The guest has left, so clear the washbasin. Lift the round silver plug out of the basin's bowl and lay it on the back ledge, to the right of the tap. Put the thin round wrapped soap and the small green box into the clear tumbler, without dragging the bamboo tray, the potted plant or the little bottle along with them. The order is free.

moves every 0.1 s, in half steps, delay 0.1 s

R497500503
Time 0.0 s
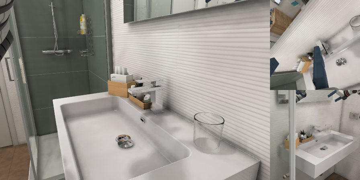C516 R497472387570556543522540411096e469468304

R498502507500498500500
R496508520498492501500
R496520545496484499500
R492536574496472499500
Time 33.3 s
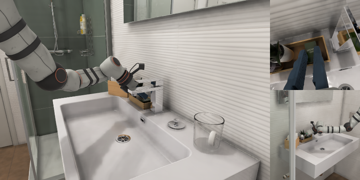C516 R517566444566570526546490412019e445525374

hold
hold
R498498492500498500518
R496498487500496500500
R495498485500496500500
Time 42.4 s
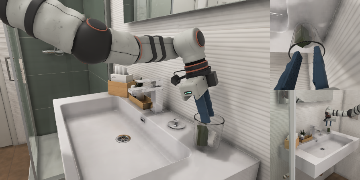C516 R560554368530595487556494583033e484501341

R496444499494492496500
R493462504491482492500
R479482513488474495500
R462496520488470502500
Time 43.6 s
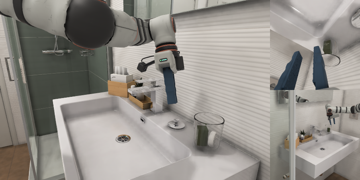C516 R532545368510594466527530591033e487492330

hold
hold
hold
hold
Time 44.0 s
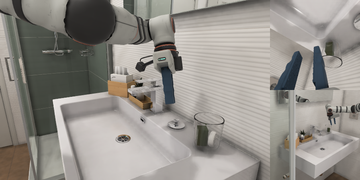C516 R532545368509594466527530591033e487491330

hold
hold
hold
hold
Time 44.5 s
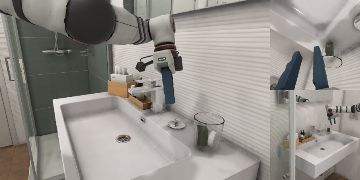C516 R532545368509594466527531591033e487491330

done
